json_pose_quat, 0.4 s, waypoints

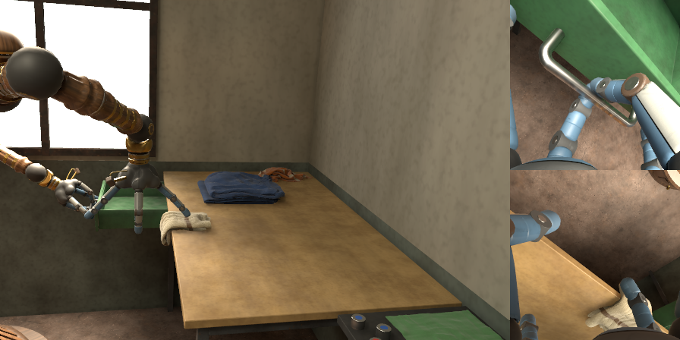R 347 -536 937, 0 0 -100, 58 82 0, 112, tips 0 -66 179, 144 0 159, 0 66 179, -146 0 158. L 616 181 714, 67 -49 -56, 45 -33 83, 0, tips 0 4 175, 116 0 177, 0 -3 175, -116 0 177. Base. Camera -463 -1674 1484, 74 63 -26, 66 -75 7
{"right": {"position": [0.347, -0.536, 0.937], "rotation": [0.002, -0.302, -0.953, -0.002], "gripper": 0.112, "thumb": [0.000, -0.066, 0.179], "index": [0.144, 0.000, 0.159], "middle": [0.000, 0.066, 0.179], "ring": [-0.146, 0.000, 0.158]}, "left": {"position": [0.616, 0.181, 0.714], "rotation": [0.420, 0.787, 0.399, 0.212], "gripper": 0.000, "thumb": [0.000, 0.004, 0.175], "index": [0.116, 0.000, 0.177], "middle": [0.000, -0.003, 0.175], "ring": [-0.116, 0.000, 0.177]}, "base": [0.000, 0.000, 0.000]}

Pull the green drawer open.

{"right": {"position": [0.347, -0.535, 0.937], "index": [0.147, 0.000, 0.157], "ring": [-0.146, 0.000, 0.157]}, "left": {"position": [0.614, 0.184, 0.716], "rotation": [0.420, 0.787, 0.398, 0.213], "thumb": [0.000, 0.010, 0.175], "middle": [0.000, -0.008, 0.175], "ring": [-0.116, 0.000, 0.176]}}
